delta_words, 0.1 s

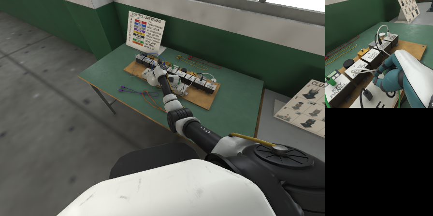R 94 583 611, 19 69 70, 98 -6 -20, 0, tips 15 38 124, 18 53 126, 6 44 72, -10 40 63, -21 39 58. Base. Head -12 57. Camera 688, 0 86 51, 100 0 0

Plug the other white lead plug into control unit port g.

R right 0 open 1t502521491i502477489m500500497r500500497l501501498 B500500500
